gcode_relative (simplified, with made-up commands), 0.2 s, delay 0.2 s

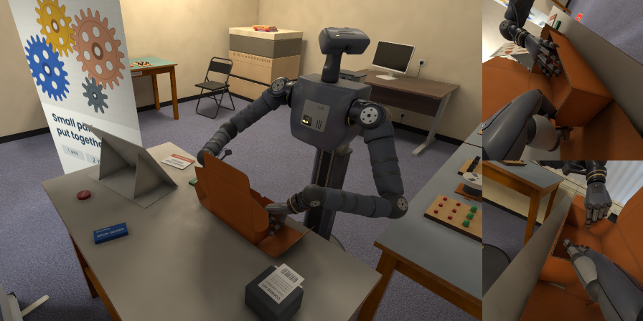R 475 -104 809, -24 6 -97, 6 100 5, 27, tips 55 104 74, 26 140 101, 4 153 102, -17 142 102, -40 123 85. L 516 140 833, 41 1 -91, -13 99 -5, 0, tips 10 -37 124, 17 -48 124, 7 -45 62, -10 -43 54, -22 -42 51. Base. Camera 1130 634 1559, -60 -64 -49, -74 67 3

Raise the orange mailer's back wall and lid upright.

T1 G91 G1 X0.0 Y1.3 Z-0.1 A0.0 B0.0 C0.0 S28.8
T1 M100 (thumb) 1.1 -0.4 0.2
